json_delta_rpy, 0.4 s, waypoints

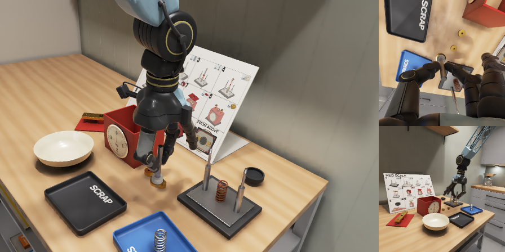R 570 -331 125, 6 2 -100, 98 -19 6, 6, tips 0 -15 175, 30 99 175, 0 14 177, -30 99 175. Camera 72 -541 514, 84 25 -49, 34 -94 9

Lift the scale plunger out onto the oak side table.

{"arm": {"position": {"x": -4.7, "y": 13.1, "z": -46.0}, "rotation": {"roll": 0.0, "pitch": 0.2, "yaw": 1.2}, "grip": 0.00, "thumb": {"thumb_x": 0.0, "thumb_y": 9.3, "thumb_z": -4.1}, "index": {"index_x": 0.0, "index_y": -0.2, "index_z": 0.1}, "middle": {"middle_x": 0.0, "middle_y": -16.1, "middle_z": -7.0}, "ring": {"ring_x": 0.0, "ring_y": -0.2, "ring_z": 0.1}}}
